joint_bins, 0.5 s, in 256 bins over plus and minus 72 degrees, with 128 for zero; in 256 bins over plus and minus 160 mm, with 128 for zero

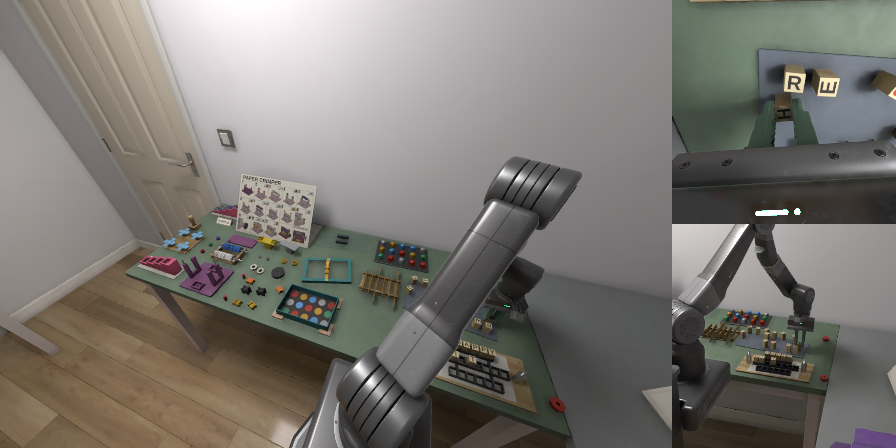R joints 30 55 84 0 42 -35, 480 -323 39, 0 0 -100, -8 100 0, 17. Torso joints 475. Base. Camera -86 28 751, 75 27 -60, 34 -94 0

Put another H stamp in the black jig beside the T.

128 122 129 128 134 128 0 128 128 128 128
